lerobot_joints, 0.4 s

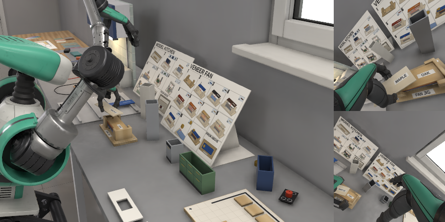R joints 149 8 -69 73 -89 113 -113, 428 49 405, 0 0 -100, 100 0 0, 96, tips 15 -12 123, 21 106 124, 4 106 125, -13 107 122, -28 104 102. L joints -31 102 64 140 74 -88 71, 438 254 95, -2 7 -100, -98 -22 1, 44, tips 14 -17 124, 24 -76 125, 7 -76 125, -10 -42 56, -22 -42 51. Torso joints 149. Base. Camera 16 -1181 685, 40 83 -38, 90 -44 -1
{"right_j1.pos": 149.0, "right_j2.pos": 7.6, "right_j3.pos": -69.5, "right_j4.pos": 73.1, "right_j5.pos": -88.9, "right_j6.pos": 112.8, "right_j7.pos": -113.0, "right_grip.pos": 100, "right_thumb_x.pos": 14.9, "right_thumb_y.pos": -12.0, "right_thumb_z.pos": 123.1, "right_index_x.pos": 21.1, "right_index_y.pos": 105.6, "right_index_z.pos": 124.2, "right_middle_x.pos": 3.9, "right_middle_y.pos": 106.3, "right_middle_z.pos": 125.3, "right_ring_x.pos": -12.6, "right_ring_y.pos": 106.7, "right_ring_z.pos": 121.6, "right_little_x.pos": -28.2, "right_little_y.pos": 104.4, "right_little_z.pos": 102.2, "left_j1.pos": -30.6, "left_j2.pos": 102.0, "left_j3.pos": 64.5, "left_j4.pos": 139.6, "left_j5.pos": 73.5, "left_j6.pos": -87.7, "left_j7.pos": 70.9, "left_grip.pos": 46, "left_thumb_x.pos": 14.5, "left_thumb_y.pos": -17.0, "left_thumb_z.pos": 124.4, "left_index_x.pos": 23.6, "left_index_y.pos": -76.1, "left_index_z.pos": 125.2, "left_middle_x.pos": 6.7, "left_middle_y.pos": -76.1, "left_middle_z.pos": 125.2, "left_ring_x.pos": -9.7, "left_ring_y.pos": -42.4, "left_ring_z.pos": 56.1, "left_little_x.pos": -22.0, "left_little_y.pos": -41.8, "left_little_z.pos": 50.7, "t1.pos": 148.8, "forward.pos": 0.0, "left.pos": 0.0, "turn_left.pos": 0.0}

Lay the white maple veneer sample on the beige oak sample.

{"right_j1.pos": 149.1, "right_j2.pos": 7.5, "right_j3.pos": -69.4, "right_j4.pos": 73.0, "right_j5.pos": -88.9, "right_j6.pos": 112.8, "right_j7.pos": -113.0, "right_grip.pos": 100, "right_thumb_x.pos": 14.9, "right_thumb_y.pos": -12.0, "right_thumb_z.pos": 123.1, "right_index_x.pos": 21.1, "right_index_y.pos": 105.6, "right_index_z.pos": 124.3, "right_middle_x.pos": 3.9, "right_middle_y.pos": 106.3, "right_middle_z.pos": 125.3, "right_ring_x.pos": -12.6, "right_ring_y.pos": 106.7, "right_ring_z.pos": 121.6, "right_little_x.pos": -28.2, "right_little_y.pos": 104.3, "right_little_z.pos": 102.2, "left_j1.pos": -36.9, "left_j2.pos": 110.3, "left_j3.pos": 66.1, "left_j4.pos": 138.3, "left_j5.pos": 73.1, "left_j6.pos": -77.3, "left_j7.pos": 67.5, "left_grip.pos": 30, "left_thumb_x.pos": 17.5, "left_thumb_y.pos": -46.2, "left_thumb_z.pos": 117.4, "left_index_x.pos": 22.0, "left_index_y.pos": -61.6, "left_index_z.pos": 122.5, "left_middle_x.pos": 6.0, "left_middle_y.pos": -60.5, "left_middle_z.pos": 120.4, "left_ring_x.pos": -9.8, "left_ring_y.pos": -42.7, "left_ring_z.pos": 56.0, "left_little_x.pos": -21.7, "left_little_y.pos": -41.8, "left_little_z.pos": 50.6, "t1.pos": 148.6, "forward.pos": 0.1, "left.pos": 0.0, "turn_left.pos": 0.0}
